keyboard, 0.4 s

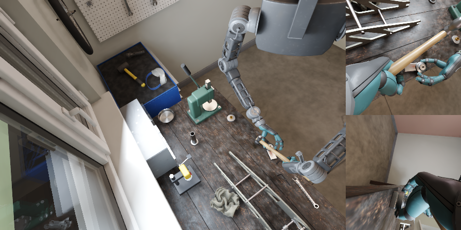R 342 1217 472, -19 49 -85, 96 -8 -26, 55, tips 17 23 125, 20 80 125, 4 106 126, -13 107 121. L 413 1135 374, 41 57 71, 69 -70 17, 0, tips 7 -66 107, 13 -30 93, 5 -51 68, -10 -36 60. Base. Camera 1243, -17 83 53, 98 20 0

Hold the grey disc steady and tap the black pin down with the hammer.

R> a2 s13 x15
